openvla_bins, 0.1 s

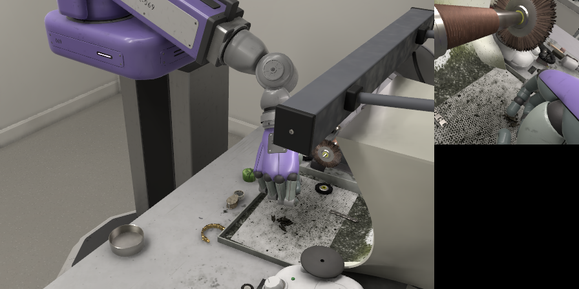R 139 102 803, 24 84 48, -27 53 -80, 5, tips 17 29 103, 18 63 104, 6 36 86, -9 31 77, -18 32 70. Camera 541, 0 -85 -52

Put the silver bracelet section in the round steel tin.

137 128 131 125 123 118 17 128 128 128 128 128 128 128 128 128 128 128 128 128 128 128
